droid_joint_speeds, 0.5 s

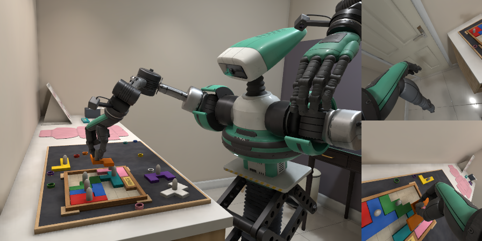R joints 128 32 -110 90 79 -104 121, 589 -203 106, 0 0 -100, 33 -94 0, 4, tips 15 33 124, 17 58 125, 7 45 63, -10 43 56, -22 41 51. L joints 108 82 -40 116 94 -108 33, 401 348 308, 0 0 -100, -100 0 0, 96, tips 15 12 123, 21 -106 124, 4 -106 125, -13 -107 122, -28 -104 102. Torso joints 159. Base. Camera 902 573 348, -63 -76 -16, -77 63 4

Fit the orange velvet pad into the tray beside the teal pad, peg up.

[-0.13, -0.42, 0.03, -0.20, 0.03, 0.05, 0.13, 1.00, 0.000, 0.000, 0.000, 0.000, 0.000, 0.000, 0.000, 0.000, 0.000, 0.000, 0.000, 0.000, 0.000, 0.000, 0.000, 0.02, -0.02, 0.01, -0.01, 0.00, -0.03, 0.01, 0.00, 0.000, 0.000, 0.000, 0.000, 0.000, 0.000, 0.000, 0.000, 0.000, 0.000, 0.000, 0.000, 0.000, 0.000, 0.000, -0.005, 0.000, 0.000, 0.000]
